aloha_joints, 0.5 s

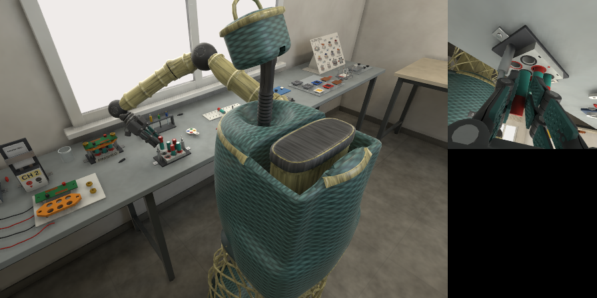R joints 117 -9 48 75 152 104 21, 631 142 948, -59 -44 -68, 61 -80 0, 20. Torso joints 565. Base. Camera -428 508 1637, 66 -48 -58, -61 -79 -3
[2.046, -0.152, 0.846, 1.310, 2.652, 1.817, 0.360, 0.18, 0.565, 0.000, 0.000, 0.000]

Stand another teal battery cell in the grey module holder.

[2.030, -0.151, 0.839, 1.319, 2.640, 1.791, 0.363, 0.00, 0.565, 0.000, 0.000, 0.000]
